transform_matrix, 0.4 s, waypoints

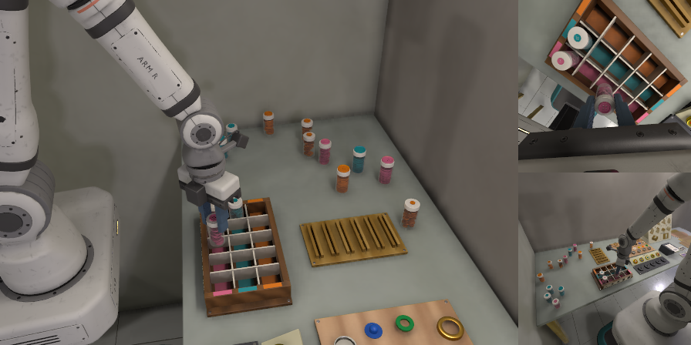R 373 16 98, 1 0 -100, 65 -76 1, 30. Base. Camera 347 -622 704, 14 78 -61, 97 -22 -5
matrix: 0.761 0.649 0.006 0.373 0.649 -0.761 -0.002 0.016 0.003 0.005 -1.000 0.098; gripper: 0.030
base: 0.000 0.000 0.000

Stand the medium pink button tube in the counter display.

matrix: 0.761 0.649 0.004 0.373 0.649 -0.761 -0.001 0.016 0.002 0.004 -1.000 0.062; gripper: 0.025
